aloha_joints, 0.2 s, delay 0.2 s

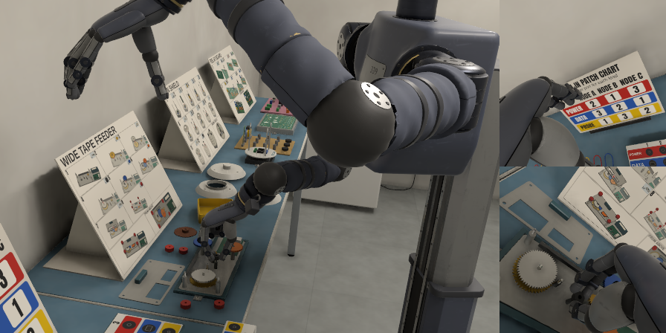R joints -2 19 -45 117 -21 -86 64, 382 -105 45, 0 0 -100, 96 -29 0, 8, tips 15 35 124, 24 57 125, 6 58 125, -10 41 59, -22 41 54. L joints 92 51 -58 103 70 -98 44, 560 254 503, 0 0 -100, -100 0 0, 96, tips 15 12 123, 21 -106 124, 4 -106 125, -13 -107 122, -28 -104 102. Torso joints 862. Base. Camera 475 1068 699, -12 -93 -35, -99 10 7
[1.599, 0.890, -1.007, 1.797, 1.218, -1.708, 0.775, 1.00, 0.015, 0.012, 0.123, 0.021, -0.106, 0.124, 0.004, -0.106, 0.125, -0.013, -0.107, 0.122, -0.028, -0.104, 0.102, -0.029, 0.337, -0.787, 2.044, -0.364, -1.499, 1.114, 0.08, 0.015, 0.035, 0.124, 0.024, 0.057, 0.125, 0.006, 0.058, 0.125, -0.010, 0.041, 0.059, -0.022, 0.041, 0.054, 0.862, 0.000, 0.000, 0.000]

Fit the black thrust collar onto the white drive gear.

[1.599, 0.890, -1.007, 1.796, 1.218, -1.707, 0.774, 1.00, 0.015, 0.012, 0.123, 0.021, -0.106, 0.124, 0.004, -0.106, 0.125, -0.013, -0.107, 0.122, -0.028, -0.104, 0.102, 0.035, 0.237, -0.812, 1.983, -0.389, -1.547, 1.089, 0.00, 0.016, 0.041, 0.122, 0.023, 0.054, 0.124, 0.006, 0.056, 0.124, -0.010, 0.042, 0.059, -0.021, 0.041, 0.053, 0.862, 0.000, 0.000, 0.000]
